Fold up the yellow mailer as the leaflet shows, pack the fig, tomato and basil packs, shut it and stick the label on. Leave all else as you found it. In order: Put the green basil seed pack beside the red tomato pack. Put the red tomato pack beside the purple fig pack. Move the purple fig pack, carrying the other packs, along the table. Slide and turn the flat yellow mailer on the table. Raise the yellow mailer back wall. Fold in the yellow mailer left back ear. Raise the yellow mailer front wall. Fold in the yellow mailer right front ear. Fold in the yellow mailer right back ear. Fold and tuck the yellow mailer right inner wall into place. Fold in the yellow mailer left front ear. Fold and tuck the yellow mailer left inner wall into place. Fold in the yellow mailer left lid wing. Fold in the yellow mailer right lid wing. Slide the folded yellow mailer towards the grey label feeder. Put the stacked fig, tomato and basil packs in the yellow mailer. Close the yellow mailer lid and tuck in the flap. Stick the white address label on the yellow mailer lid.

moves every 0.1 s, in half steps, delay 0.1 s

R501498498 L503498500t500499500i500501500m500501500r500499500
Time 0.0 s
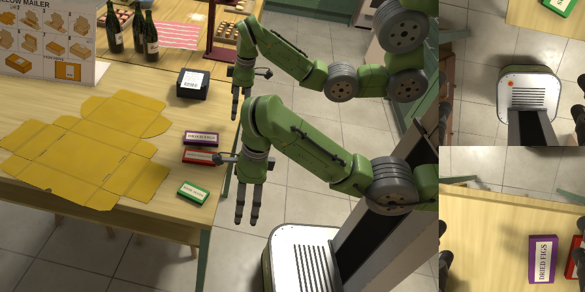C545 R529657465500600500498500400126t518426647i518574647m482574647r482426647e600620452 L528655369500600500502500600126t518574647i518426647m482426647r482574647e599620353

R493502480500504500500t500506500i500494500m500494500r500506500 L500500493t500494500i500506500m500506500r500494500
R480508450500508500500t500512500i500489500m500489500r500511500 L499500482t500489500i500512500m500512500r500488500
R472512431500512500500t500511500i500489500m500489500r500511500 L498500473t500489500i500511500m500511500r500489500
R468514426500512500500t500509499i500490499m500490499r500510499 L496500472t500491500i500511500m500511500r500489500
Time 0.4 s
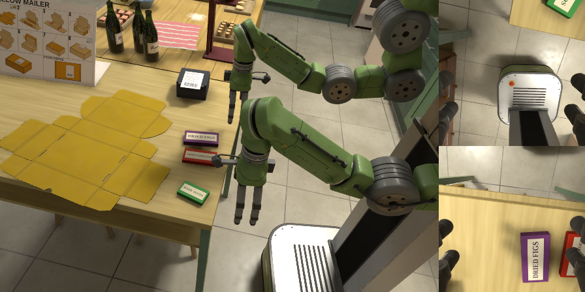C545 R526658458500600500494500400113t518435647i518565647m482565647r482435647e598621451 L528655366500600500502500600113t518565647i518436647m482436647r482564647e599620353

R469514424500512500500t500506500i500489500m500489500r500511500e472508481 L494498471t500494500i500510500m500510500r500490500
R469512424499512502500t500505500i500489500m500489500r500511500e474500481 L496498472t500495500i500504500m500504500r500496500
R470512427499514502500t500505500i500488500m500488500r500512500e473498480 L498498473t500495500i500504500m500504500r500496500
R470512427499514502500t500507500i500489500m500489500r500511500e470498477 L498498473t500500501i500507500m500507500r500493500
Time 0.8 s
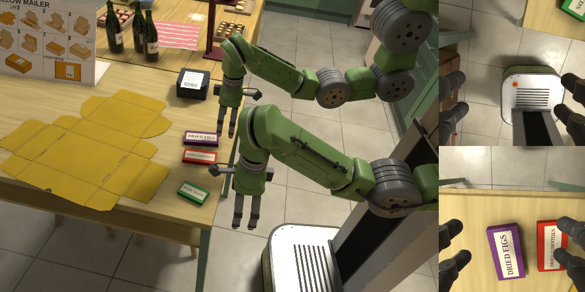C545 R518661442501600500484501401092t518444647i518552647m482552647r482448647e592623446 L527656360500600500502500600095t518556647i518445647m482445647r482555647e598620351

R468514426499512502500t500508500i500496500m500496500r500504500 L496498472t500490501i500524499m500524499r500476499
R468514426499512502500t500508500i500496500m500496500r500504500 L498500473t500498500i500499500m500499500r500501500
R468512426499512502500i500499500m500499500r500501500 L497500480t500500499
R468512429499512502500t500504500i500486499m500486499r500514499
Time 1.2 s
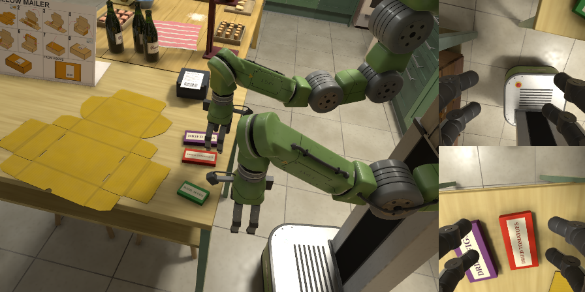C545 R511665426501600500474501403074t518454647i518544647m482544647r482456647e584623441 L526656354500600500502500600080t518551648i518455647m482455647r482545647e598619350

R470512427499514502500t500499500i500498500m500498500r500502500
R470512427499514502500t500501500i500499500m500499500r500501500
R468512429499512502500t500503500i500505500m500505500r500495500
R468514429499512502500
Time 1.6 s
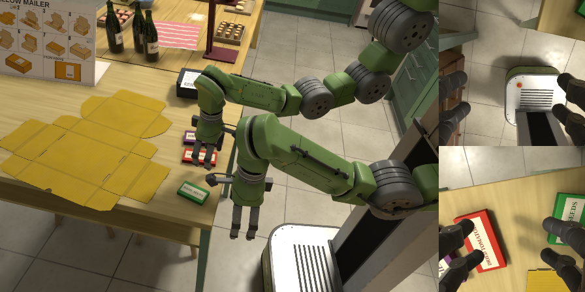C545 R504668410501600501465501406068t518455647i518539647m482539647r482461647e576624433 L525656354500600500502500600090t518553647i518447647m482447647r482553647e598619350

R470512427498512503500 L503498500
R470512427498512503500
R477508448499510502500
R490502480
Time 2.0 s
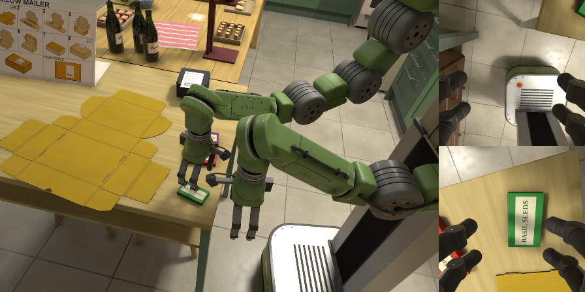C545 R497671394501600501457501410067t518458647i518542646m482542646r482459646e567622425 L525655354500600500502500600090t518553647i518447647m482447647r482553647e598619350

R500500497
hold
R502498504
hold
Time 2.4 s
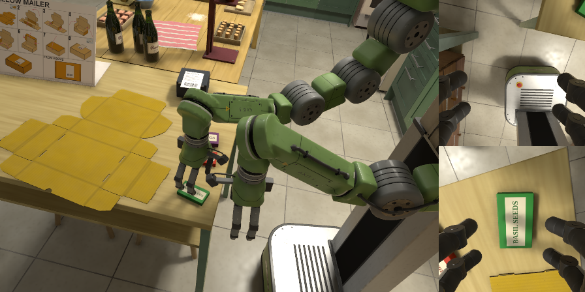C545 R496671393500600500456500410067t518458647i518542646m482542646r482458646e566621423 L526655354500600500502500600090t518553647i518447647m482447647r482553647e598619350

hold
R502498504 L502498501
L503498502
hold
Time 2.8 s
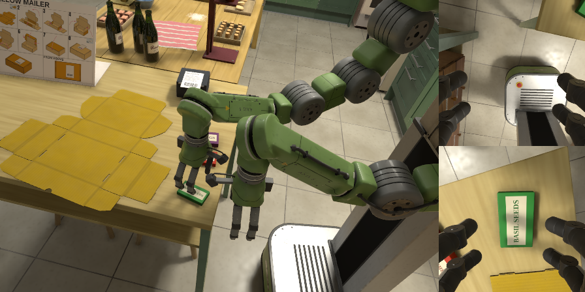C545 R496671393500600500456500410067t518458647i518542646m482542646r482458646e566621423 L525655354500600500502500600090t518553647i518447647m482447647r482553647e598619350

hold
R502498501
R500504500
R500526497
R498548493t500503500i500497500m500497500r500503500
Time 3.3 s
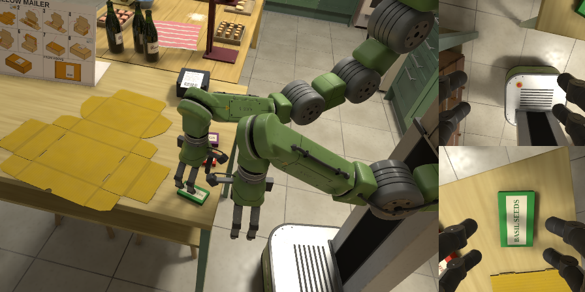C545 R496671393500600500456500410067t518458647i518542646m482542646r482458646e566622423 L526655354500600500502500600090t518553647i518447647m482447647r482553647e598619350

R499548494t500505500i500495500m500495500r500505500
R501538498t500505500i500495500m500495500r500505500
R503532500499502502500t500505500i500495500m500495500r500505500
R502528501t500505500i500495500m500495500r500505500
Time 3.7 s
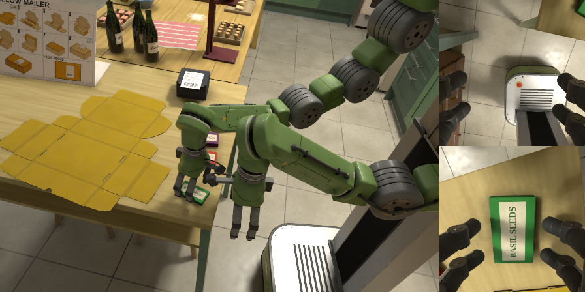C545 R495681392501600500456500410059t518462647i518538646m482538646r482462646e566625423 L526655354500600500502500600090t518553647i518447647m482447647r482553647e598619350

R502516501t500505500i500495500m500495500r500505500
Rt500505500i500495500m500495500r500505500
R503500502t500505500i500495500m500495500r500505500
Rt500501500i500499500m500499500r500505500
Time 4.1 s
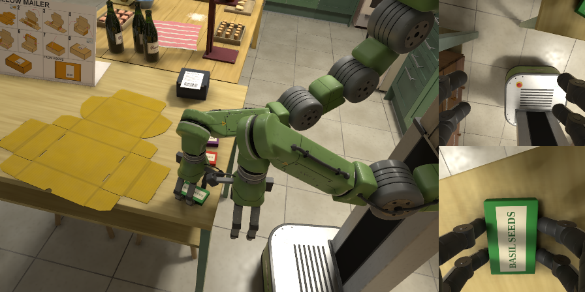C545 R495685392500600500455500411048t518468647i518533647m482533647r482468647e566626423 L526655354500600500502500600090t518553647i518447647m482447647r482553647e598619350

Rt500504499i500495499m500495499r500504499
Rt500508498i500488498m500488498r500510498
R502494501t500513497i500481496m500481496r500516496
R503470502t500512497r500517496
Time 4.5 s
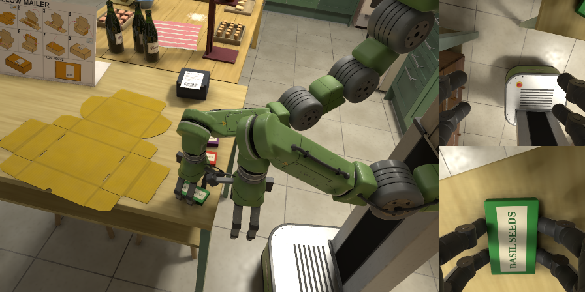C545 R495685392500600500455500411045t518470647i518531647m482531647r482470646e566626423 L526655354500600500502500600090t518553647i518447647m482447647r482553647e598619350

R502448511500496500500m500484496
R504454538500488500500i500484496
R508472566500482500500
R509490582500478500500
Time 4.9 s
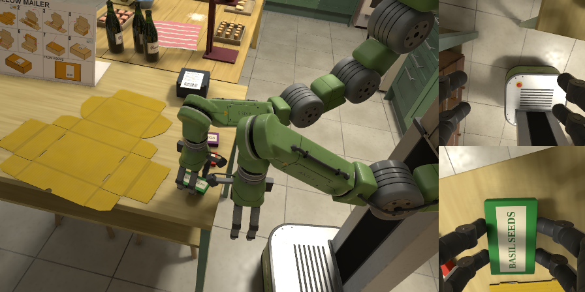C545 R496677397500600500460500408044t518470647i518530647m482530646r482470646e567625425 L526655354500600500502500600090t518553647i518447647m482447647r482553647e598619350

R509498584500474500500
R508500586501474498500
R508500586503476500500
R509502584502476501500
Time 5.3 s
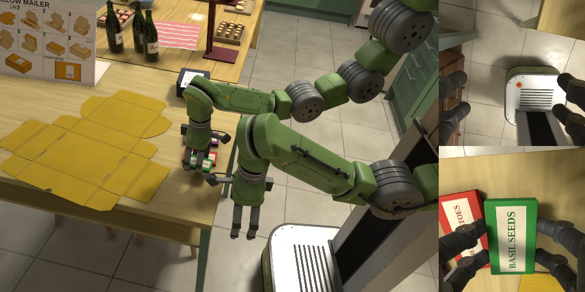C545 R497676416500600500478500402044t518470647i518530647m482530646r482470646e571628434 L526655354500600500502500600090t518553647i518447647m482447647r482553647e598619350

R510502577500478500500
R508500546501486498500
R504500515
hold
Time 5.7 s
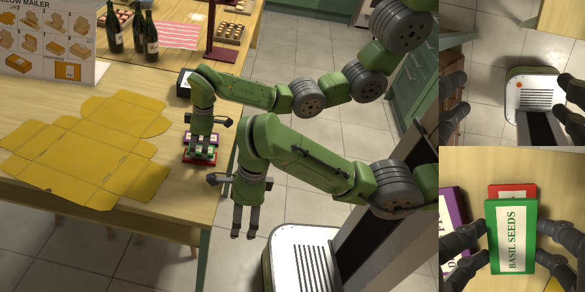C545 R499677429500600500491500400044t518470647i518530647m482530646r482470646e574629440 L526655354500600500502500600090t518553647i518447647m482447647r482553647e598619350

hold
hold
hold
R503498500
R502498497
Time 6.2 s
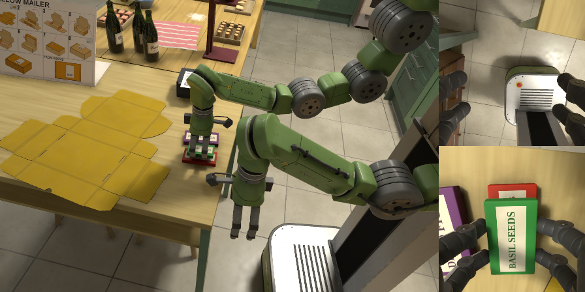C545 R499677428500600500491500400044t518470647i518530647m482530646r482470646e574629440 L526655354500600500502500600090t518553647i518447647m482447647r482553647e598619350

hold
hold
hold
R502506501e502492501 Le497502500
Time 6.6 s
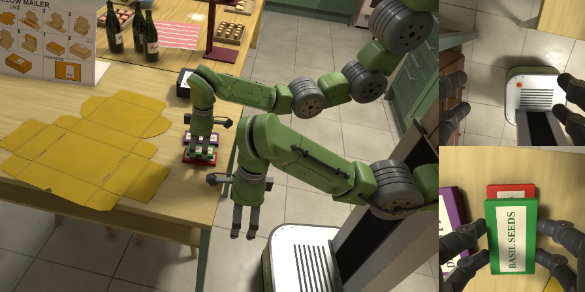C545 R499677428500600500491500400044t518470647i518530647m482530646r482470646e574629440 L526655354500600500502500600090t518553647i518447647m482447647r482553647e598619350

R502514501e503496502
R504518501e502506501
R504520501t500509498i500488497m500488497r500512497e502510501
Rt500503499i500496499m500496499r500504499e500506500
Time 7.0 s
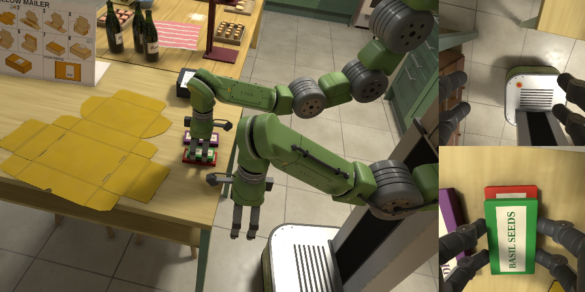C545 R499680428500600500491500400044t518470647i518530647m482530646r482470646e574629440 L526655354500600500502500600090t518553647i518447647m482447647r482553647e598620350

Rt500499500i500501500m500501500r500499500
Rt500499500i500501500m500501500r500499500
R503500500t500498500i500501500m500501500r500498500
Rt500498500i500502500m500502500r500498500
Rt500494500i500505500m500505500r500495500
Rt500492500i500508500m500508500r500492500
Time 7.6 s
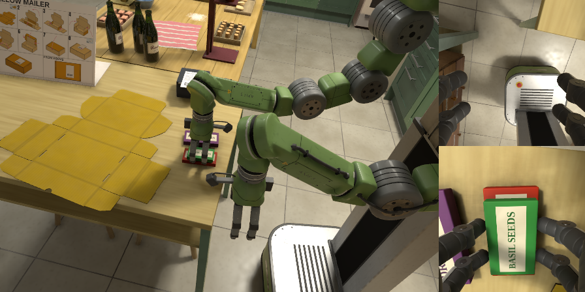C545 R499681428500600500491500400050t518467647i518533647m482533647r482467646e574630440 L526655354500600500502500600090t518553647i518447647m482447647r482553647e598620350

hold
hold
hold
hold
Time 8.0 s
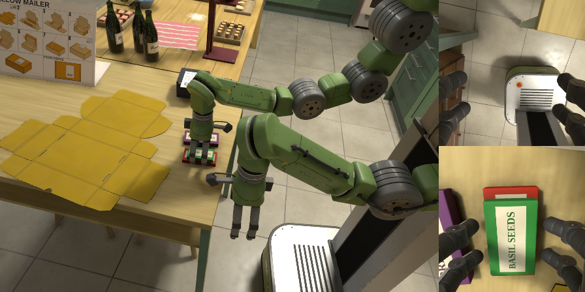C545 R499681428500600500491500400065t518459647i518540647m482540647r482459646e574630440 L526655354500600500502500600090t518553647i518447647m482447647r482553647e598620350

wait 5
R500506500
R501512498
R501516498
R501514498t500503500i500497500m500497500r500503500
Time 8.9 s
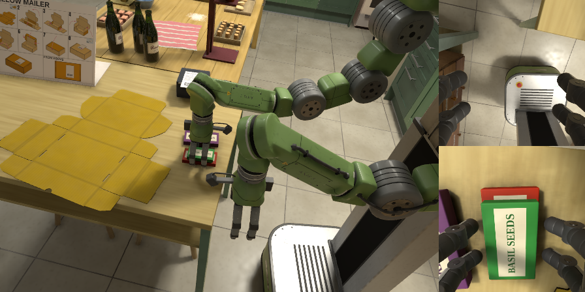C545 R499683428500600500491500400065t518459647i518541647m482540647r482459646e574630440 L526655354500600500502500600090t518553647i518447647m482447647r482553647e598620350

R502508501t500505500i500495500m500495500r500505500
R502500504t500505500i500495500m500495500r500505500
Rt500505500i500495500m500495500r500505500
Rt500505500i500495500m500495500r500505500
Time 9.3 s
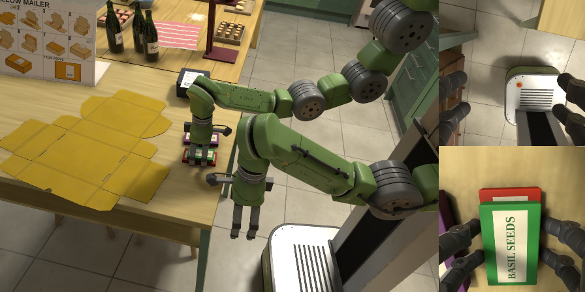C545 R499685428500600500491500400056t518464647i518536647m482537647r482464647e575631440 L526655354500600500502500600090t518553647i518447647m482447647r482553647e598620350

Rt500505500i500495500m500495500r500505500
Rt500501500i500499500m500499500r500501500
R503496500t500505499i500493499m500493499r500506499
R502476501t500509498i500486497m500486497r500513497
R502454504t500513497i500481496m500482496r500518496
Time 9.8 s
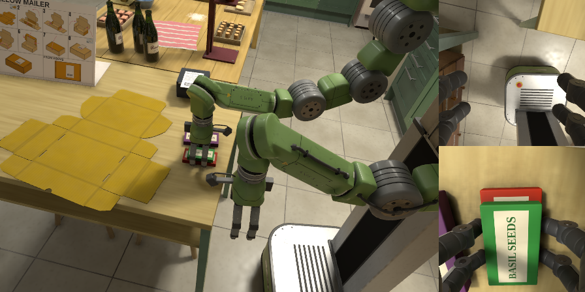C545 R499684428500600500491500400051t518467647i518534647m482534647r482467647e575631440 L526655354500600500502500600090t518553647i518447647m482447647r482553647e598620350

R502452521500498500500
R503462542500496500500i500483496
R502480561500494500500
R502494571500494500500
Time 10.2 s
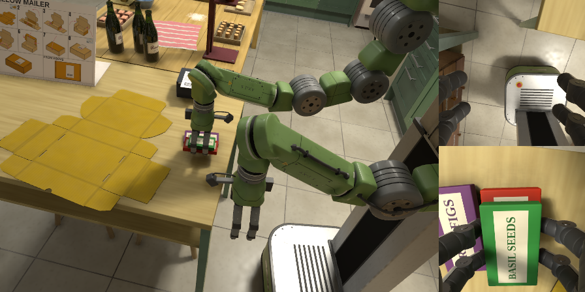C545 R499676434500600500493500400048t518468646i518533646m482533646r482468646e575628442 L526655354500600500502500600090t518553647i518447647m482447647r482553647e598620350

R502502577500492500500
R502502571500492500500
R502500544
hold
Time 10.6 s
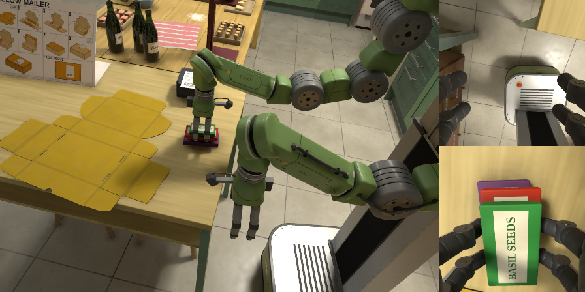C545 R499676450500600500498500400048t518468646i518532646m482533646r482468646e575627448 L526655354500600500502500600090t518553647i518447647m482447647r482553647e598620350

hold
hold
hold
R502506501
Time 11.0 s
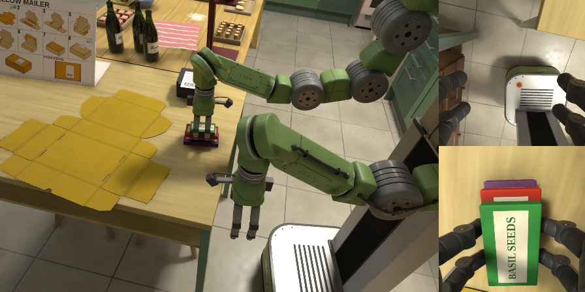C545 R499676450500600500498500400048t518468646i518532646m482533646r482468646e575627448 L526655354500600500502500600090t518553647i518447647m482447647r482553647e598620350

R502514501
R503518500
R501518498t500509498i500488498m500488498r500512498
R501510498t500503499i500496499m500496499r500504499
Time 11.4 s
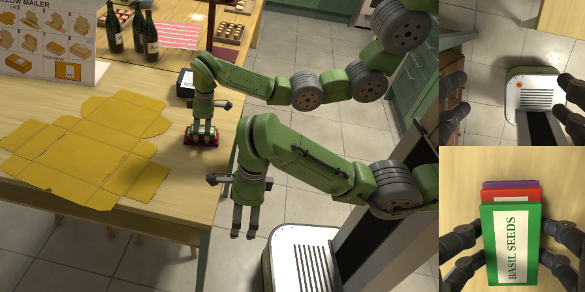C545 R499680450500600500498500400048t518468646i518533646m482533646r482468646e575629448 L526655354500600500502500600090t518553647i518447647m482447647r482553647e598620350

Rt500499500i500501500m500501500r500499500
Rt500499500i500501500m500501500r500499500
Rt500498500i500501500m500501500r500499500
Rt500498500i500502500m500502500r500498500
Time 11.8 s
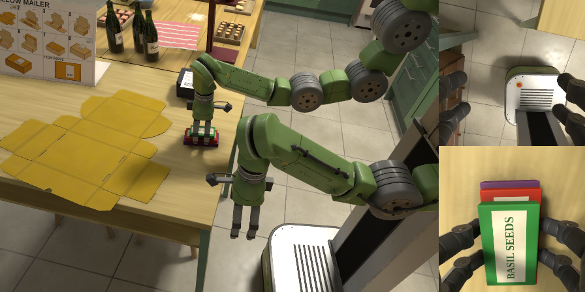C545 R499680450500600500498500400053t518466647i518535647m482535646r482466646e575629448 L526655354500600500502500600090t518553647i518447647m482447647r482553647e598620350

Rt500494500i500505500m500505500r500494500
Rt500492500i500508500m500508500r500491500
Ri500506500m500506500r500493500
hold
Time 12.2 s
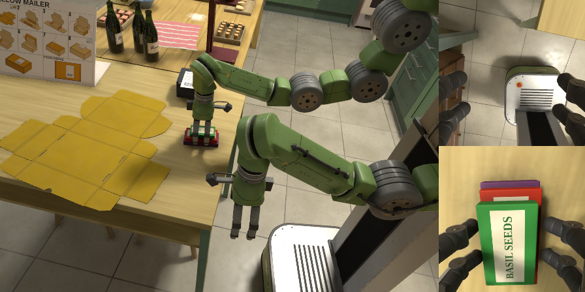C545 R499680450500600500498500400066t518459647i518541647m482541646r482459646e575629448 L526655354500600500502500600090t518553647i518447647m482447647r482553647e598620350

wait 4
R502500501
R502508501
R503516500
R503518500
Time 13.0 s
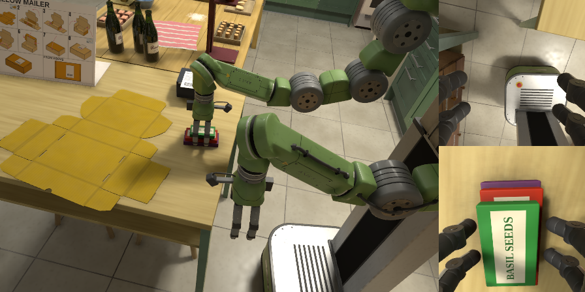C545 R499681450500600500498500400069t518457647i518542647m482542646r482457646e575630448 L526655354500600500502500600090t518553647i518447647m482447647r482553647e598620350

R503518500
R503510500
R503504500
hold
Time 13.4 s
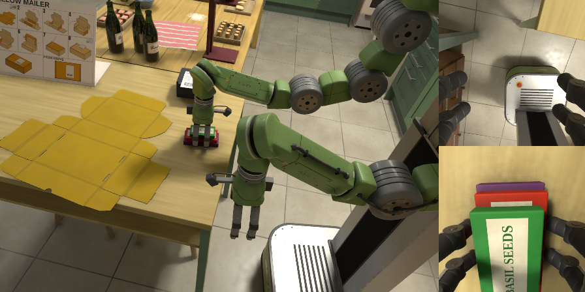C545 R499685450500600500498500400069t518457647i518542647m482542646r482457646e576631448 L526655354500600500502500600090t518553647i518447647m482447647r482553647e598620350

Rt500503500i500497500m500497500r500503500
Rt500505500i500495500m500495500r500505500
Rt500505500m500495500r500505500
Rt500505500i500495500m500495500r500505500
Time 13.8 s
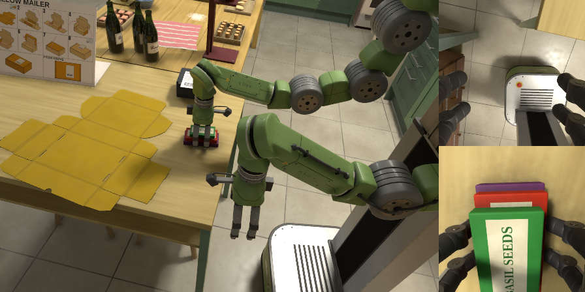C545 R499685450500600500498500400063t518461647i518540647m482539646r482460646e576631448 L526655354500600500502500600090t518553647i518447647m482447647r482553647e598620350

Rt500505500i500495500m500495500r500505500
Rt500505500i500495500m500495500r500505500
Rt500499500i500495500m500499500r500505500
Rt500502500i500497500m500497500r500502500
Rt500507499i500491499m500490499r500509499
Rt500512498i500485497m500484497r500515497
Rt500513497i500482496m500482496r500518496
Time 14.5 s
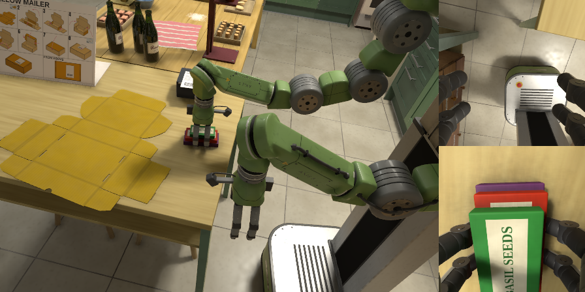C545 R499685450500600500498500400053t518466647i518535647m482535647r482466646e576631448 L526655354500600500502500600090t518553647i518447647m482447647r482553647e598620350

hold
Rr500516497
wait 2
R503478502
R506462509500504500500
R516464532500516500500
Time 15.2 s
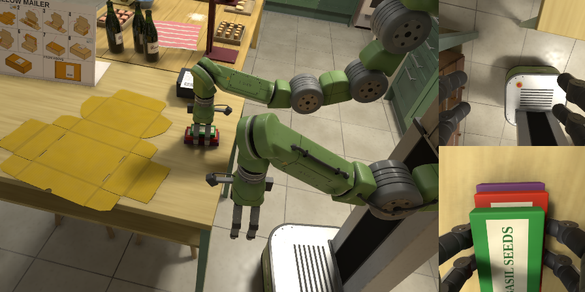C545 R499683450500600500498500400052t518466646i518534646m482535646r482466646e576631449 L525655354500600500502500600090t518553647i518447647m482447647r482553647e598620350

R528478556500528500500
R536488569500536500500e525498524 Le497502500
R538494573500538500500
R536498575501538498500
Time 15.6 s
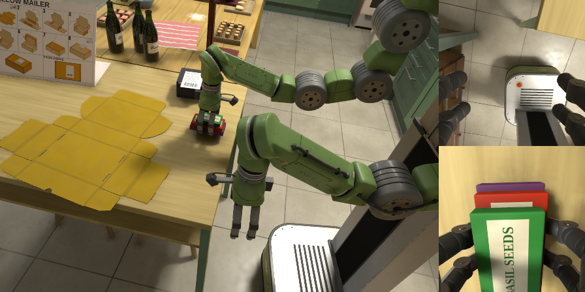C545 R505679463500600500476500403052t518466646i518534646m482535646r482466646e580630452 L526655354500600500502500600090t518553647i518447647m482447647r482553647e598620350

R538500573501536498500
R535496574500536500500
R535498574500538500500
R532496574503538500500
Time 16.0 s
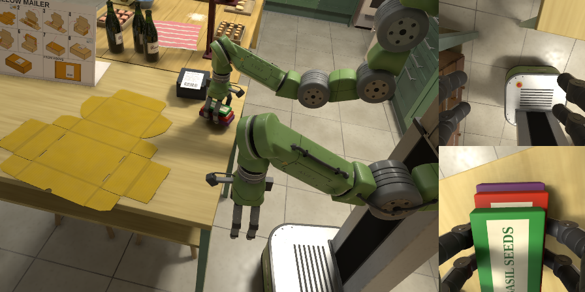C545 R513679479500600499450499413052t518466646i518534646m482535646r482466646e585632457 L526655354500600500502500600090t518553647i518447647m482447647r482553647e598620350

R530498573501536498500
R526498575500536500500
R524498575500536500500
R521496576503538500500
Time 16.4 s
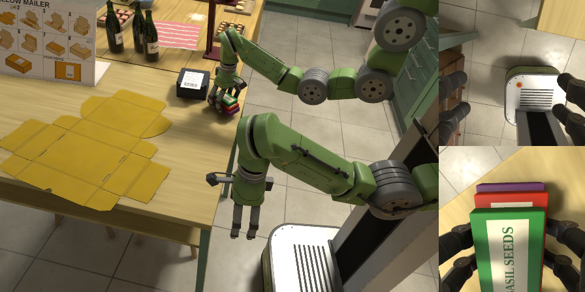C545 R519679496500600499428499431052t518466646i518534646m482535646r482466646e587632463 L526655354500600500502500600090t518553647i518447647m482447647r482553647e598620350

R518496576503538500500
R515496576500536500500
R512498574500534500500
R510508560503530500500
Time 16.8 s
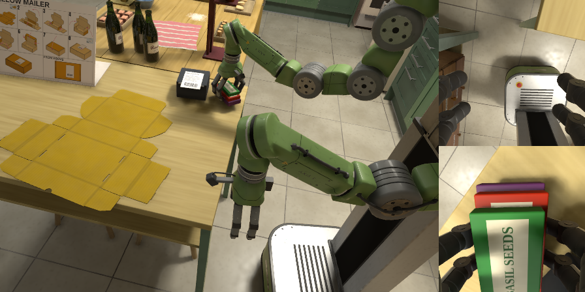C545 R522679512500600499412500453052t518466646i518534646m482535646r482466646e586632470 L526655354500600500502500600090t518553647i518447647m482447647r482553647e598620350

R508518543503522500500
R504524521502510501500
R504524505t500509499i500487498m500487498r500512498
R502514497t500503500i500496500m500496500r500504500
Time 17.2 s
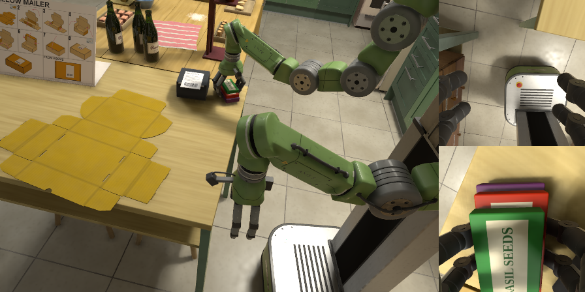C545 R523684521500600500406500465052t518466646i518535646m482535646r482466646e584632475 L526655354500600500502500600090t518553647i518447647m482447647r482553647e598620350

R502502497t500499500i500501500m500501500r500499500
R502498497500500500500t500499500i500501500m500501500r500499500
Rt500499500i500502500m500501500r500499500
Rt500498500i500502500m500502500r500498500
Rt500494500i500505500m500505500r500494500
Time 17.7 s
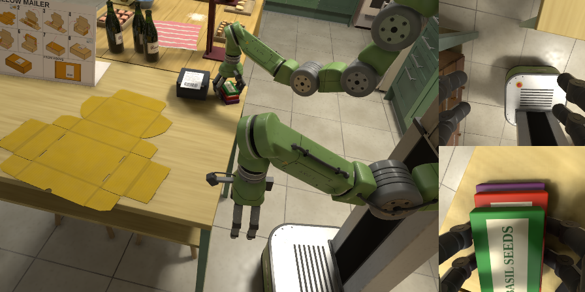C545 R523685520500600500406500465057t518464647i518537647m482537647r482464647e585633475 L526655354500600500502500600090t518553647i518447647m482447647r482553647e598620350

Rt500490500i500509500m500511500r500490500
Rm500509500r500492500
hold
Rt500499500m500501500
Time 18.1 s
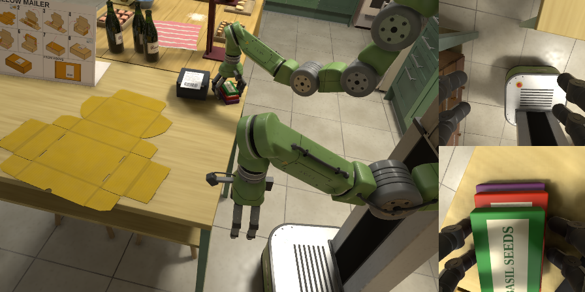C545 R523685520500600500406500465075t518454647i518545647m482546647r482455647e585633475 L526655354500600500502500600090t518553647i518447647m482447647r482553647e598620350

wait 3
R501494498
R501464498
R501434498
R501418498
